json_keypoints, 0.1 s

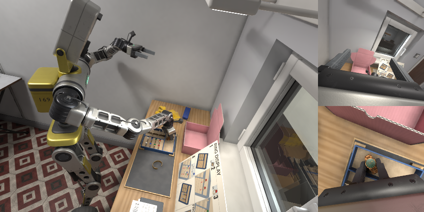R 607 -58 38, 30 4 -95, 19 -98 1, 29. L 449 149 530, 85 -52 -7, -51 -85 14, 110. Base. Camera 253 -822 903, 24 77 -60, 97 -21 12
{"right": {"points": [571.1, -63.1, 152.7, 602.1, -33.7, 37.9, 611.3, -82.0, 38.6]}, "left": {"points": [346.7, 211.4, 538.7, 415.4, 93.4, 539.1, 481.8, 203.8, 521.5]}, "base": [0.0, 0.0, 0.000]}

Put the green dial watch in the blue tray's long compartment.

{"right": {"points": [570.9, -63.1, 146.6, 602.5, -35.7, 31.9, 610.9, -80.1, 32.5]}, "left": {"points": [346.4, 211.2, 538.5, 415.1, 93.2, 538.9, 481.6, 203.6, 521.4]}, "base": [-0.2, -0.1, 0.000]}
